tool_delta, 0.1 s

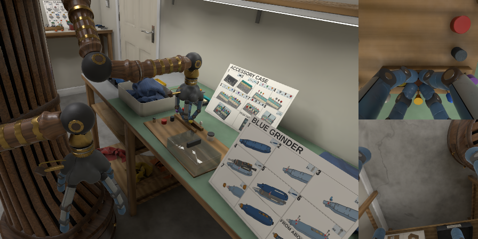R -232 607 540, 0 100 0, 34 0 94, 195, tips 0 -110 179, 109 0 179, 0 109 179, -109 0 179. L 83 603 1081, 0 100 0, -98 0 22, 10, tips 0 14 179, 14 0 179, 0 -15 179, -15 0 179. Base. Camera 663, 4 50 87, 100 -7 0

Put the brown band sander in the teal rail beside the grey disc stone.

R500500500500500500500 L500500500500500500490t500491495i488500493m500514492r512500493 B500500500
